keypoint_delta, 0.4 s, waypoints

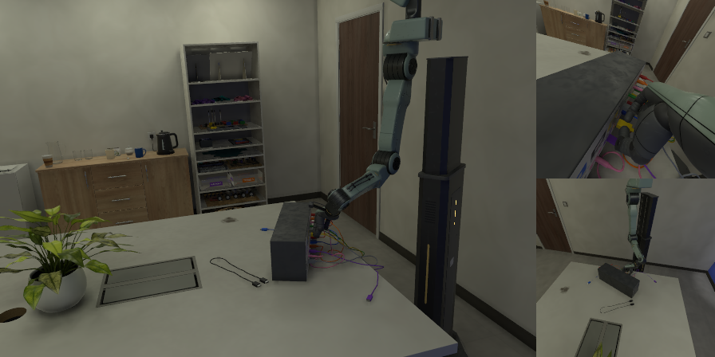R 166 706 1644, -32 94 7, 7 -5 100, 3, tips 23 39 129, 24 68 130, 8 54 76, -13 52 67. Base. Camera 1574, -1 26 97, 100 5 0

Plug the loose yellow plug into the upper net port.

R496500500501500505500501496t502512495i503486491m500500500r500499500 B500500500
